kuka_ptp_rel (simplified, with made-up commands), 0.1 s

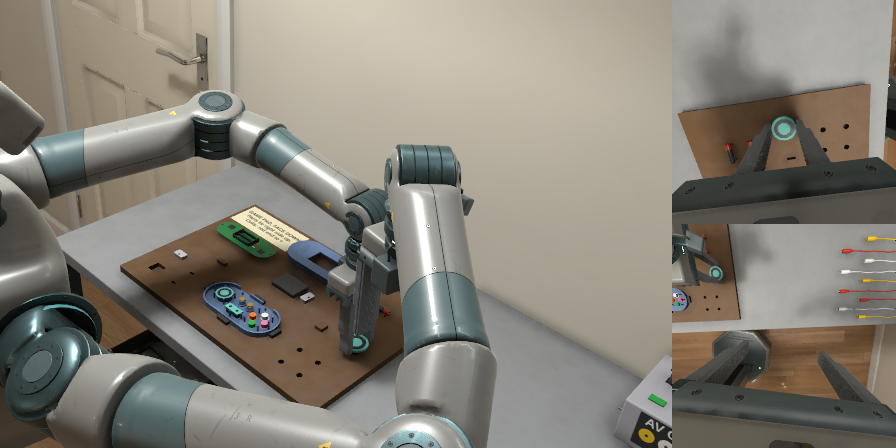R joints 123 65 -91 119 -63 108 -122, 443 -367 278, 0 0 -100, 0 -100 0, 128. L joints 95 1 -99 80 -84 82 -1, 602 -105 37, 0 0 -100, -98 -18 0, 45. Torso joints 594. Base. Camera -91 -901 945, 52 66 -54, 81 -58 6

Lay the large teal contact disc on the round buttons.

L: PTP_REL {A1 0.40, A2 0.63, A3 0.19, A4 1.04, A5 0.22, A6 0.20, A7 0.39}
L: GRIP(42.2)
